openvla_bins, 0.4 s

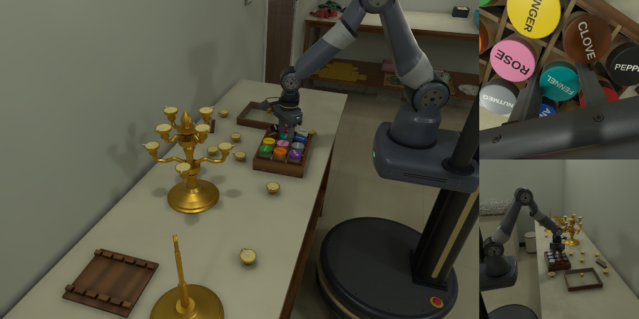R 166 -79 1281, -1 83 56, -47 -50 73, 41. Base. Camera 729, 0 -82 -57

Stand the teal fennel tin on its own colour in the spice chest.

128 128 128 128 128 128 119 128 128 128
